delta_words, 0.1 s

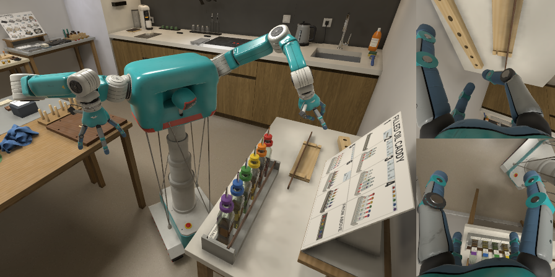R -377 486 706, 0 100 0, 88 0 48, 126, tips 0 -73 123, 72 0 123, 0 72 123, -72 0 123. L 446 533 922, 44 89 10, -87 45 -19, 24, tips 0 2 120, 85 0 117, 0 -35 123, -85 0 117. Base. Camera 1627, -1 57 82, 100 2 0

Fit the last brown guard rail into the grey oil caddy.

R right 0 tipaway 0t500500500i500500500m500500500r500500500 L right 33 down 24 near 10 cw 10 open 1t500500500i500500500m500500500r500500500
